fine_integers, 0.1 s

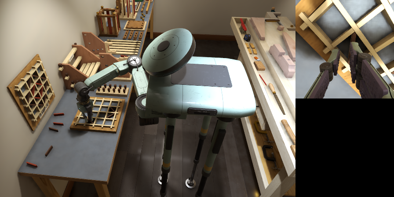R 631 -88 66, 3 2 -100, -63 -78 -4, 17. Base. Camera 128 834 1133, 9 -73 -68, -99 -11 -1
63088,-8847,6638,-29306,10406,-334,1743,0,0,0

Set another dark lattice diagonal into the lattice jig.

65414,-5895,7050,-30480,6382,-303,1743,14,6,2
